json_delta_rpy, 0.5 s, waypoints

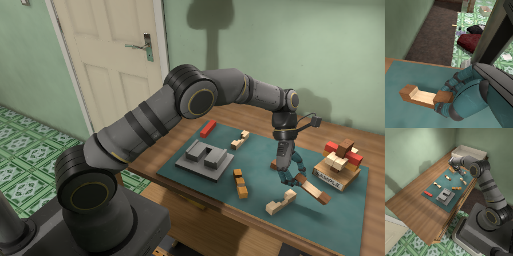R 440 -345 917, 13 -59 -79, -90 27 -35, 18, tips 13 23 104, 19 53 106, 3 53 106. Base. Camera -135 -377 1462, 68 44 -58, 52 -85 -4

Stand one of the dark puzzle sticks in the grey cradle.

{"arm": {"position": {"x": 6.9, "y": 132.3, "z": 56.7}, "rotation": {"roll": 26.0, "pitch": -15.5, "yaw": -26.2}, "grip": 0.04, "thumb": {"thumb_x": 1.2, "thumb_y": 22.9, "thumb_z": -7.9}, "index": {"index_x": -1.1, "index_y": -13.3, "index_z": -4.5}, "middle": {"middle_x": 0.5, "middle_y": -8.8, "middle_z": -3.6}}}
